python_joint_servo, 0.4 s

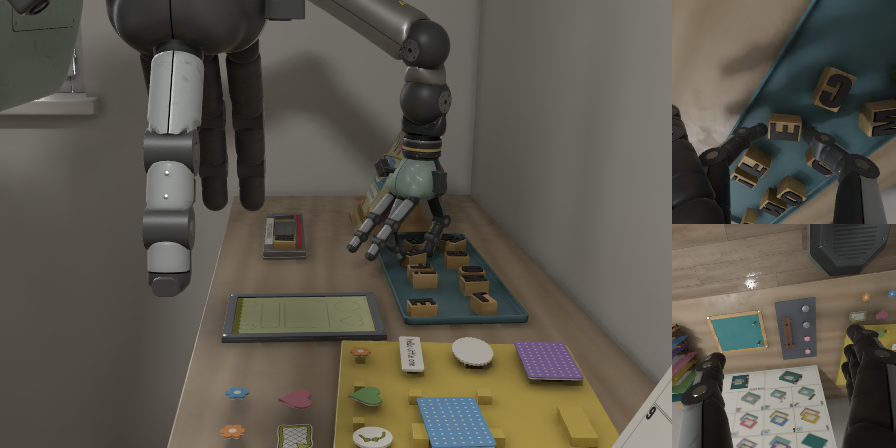R joints 6 124 -9 121 -69 27 32, 366 -482 291, 0 0 -100, 0 100 0, 126, tips 0 -75 145, 23 74 147, 0 74 147, -23 74 147. L joints 93 38 -121 80 -62 9 -13, 573 302 32, -4 -1 -100, 83 56 -4, 37, tips 0 29 145, 23 -103 129, 0 -25 146, -23 -102 129. Torso joints 782. Base. Camera 434 -887 398, 1 96 -26, 100 -1 1
right.servo_j([0.100, 2.170, -0.164, 2.117, -1.198, 0.480, 0.557])
right.gripper.move(0.126)
right.move_thumb(0.000, -0.075, 0.145)
right.move_index(0.023, 0.074, 0.147)
right.move_middle(0.000, 0.074, 0.147)
right.move_ring(-0.023, 0.074, 0.147)
left.servo_j([1.620, 0.664, -2.120, 1.388, -1.083, 0.166, -0.234])
left.gripper.move(0.037)
left.move_thumb(0.000, 0.029, 0.145)
left.move_index(0.023, -0.103, 0.129)
left.move_middle(0.000, -0.025, 0.146)
left.move_ring(-0.023, -0.102, 0.129)
torso.move(0.782)
base.move(0.000, 0.000, 0.000)

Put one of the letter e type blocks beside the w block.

left.servo_j([1.627, 0.669, -2.118, 1.395, -1.090, 0.167, -0.234])
left.gripper.move(0.018)
left.move_thumb(0.000, 0.025, 0.145)
left.move_index(0.023, -0.101, 0.130)
left.move_middle(0.000, -0.019, 0.145)
left.move_ring(-0.023, -0.101, 0.131)
